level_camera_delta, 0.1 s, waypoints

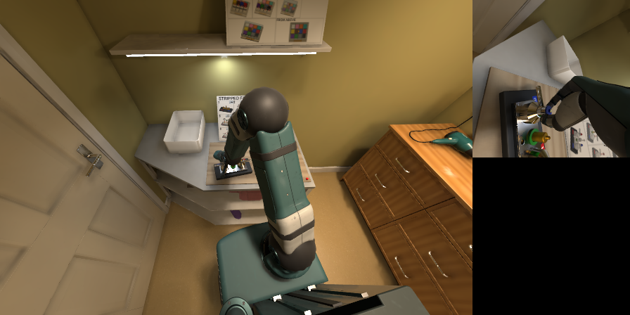R -68 710 528, 21 94 27, -76 -1 65, 6, tips 15 32 124, 15 62 125, 7 44 70. Base. Head -12 52. Camera 821, 0 78 62, 100 0 0

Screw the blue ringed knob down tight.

R501500501473563541494t501513496i502487496m500500497 B500500499
